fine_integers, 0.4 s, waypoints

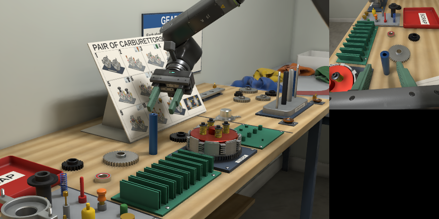R 632 138 109, 13 82 -56, 99 -15 0, 50. Base. Camera 374 1208 394, 22 -94 -26, -97 -23 1
63197,13790,10871,-17763,-15224,-9442,5001,0,0,0

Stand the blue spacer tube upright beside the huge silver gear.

59107,10645,16021,-17748,-15231,-9438,5001,-6,-8,0
